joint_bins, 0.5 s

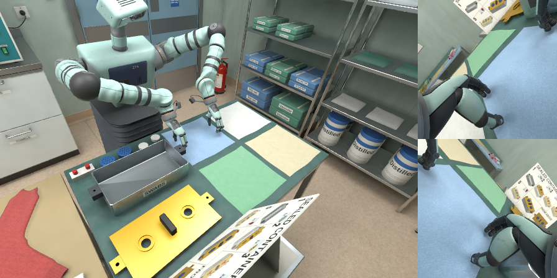R joints 115 33 -101 106 -144 83 -95, 512 24 864, 0 0 -100, 100 -1 0, 50, tips 13 8 104, 18 71 105, 3 71 105. L joints -52 146 50 117 67 -48 107, 514 224 865, 0 0 -100, -100 1 0, 50, tips 12 -8 104, 18 -70 105, 4 -71 105. Torso joints 171. Base. Camera 1127 -379 1517, -56 52 -65, 64 76 6

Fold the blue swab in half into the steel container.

126 127 127 127 126 127 130 160 128 128 128 128 128 128 128 128 128 124 130 128 127 122 129 133 159 128 128 128 128 128 128 128 128 128 128 128 128 128
